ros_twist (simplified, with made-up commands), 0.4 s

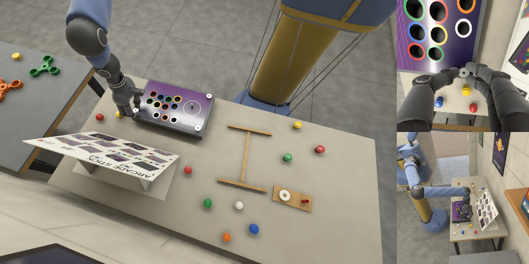R 711 -606 82, -1 0 -100, 99 15 -1, 12, tips 0 -19 176, 15 15 178, -15 17 178. Base. Camera 971 -183 765, -36 -17 -92, -40 92 -1

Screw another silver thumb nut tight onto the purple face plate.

twist: {linear: {x: 0.002, y: 0.004, z: -0.001}, angular: {x: 0.00, y: 0.00, z: -1.78}}
gripper: {position: 0.000}
thumb: {thumb_x: 0.000, thumb_y: 0.000, thumb_z: 0.000}
index: {index_x: 0.000, index_y: 0.000, index_z: 0.000}
middle: {middle_x: 0.000, middle_y: 0.000, middle_z: 0.000}
cmd_vel: {linear: {x: 0.000, y: 0.000}, angular: {z: 0.000}}
